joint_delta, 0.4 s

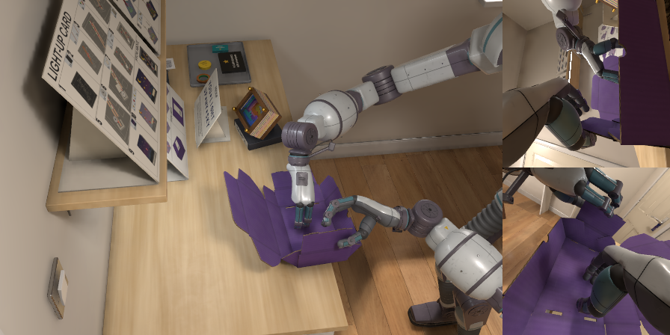R joints 57 34 -47 96 72 -70 -41, 658 -62 823, 0 0 -100, 16 99 0, 44, tips 22 26 153, 30 90 154, 6 90 154. L joints 25 34 -49 124 -68 -55 28, 606 104 942, 85 48 -21, -51 68 -53, 49, tips 22 -24 153, 30 -93 155, 5 -93 155. Torso joints 503. Base. Camera 945 945 2063, -9 -70 -71, -99 12 1

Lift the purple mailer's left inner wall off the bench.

R494499500492500509487502t496499500i500501500m500500501 L443555530517428512684499t500499500i500500500 T499 B500500500
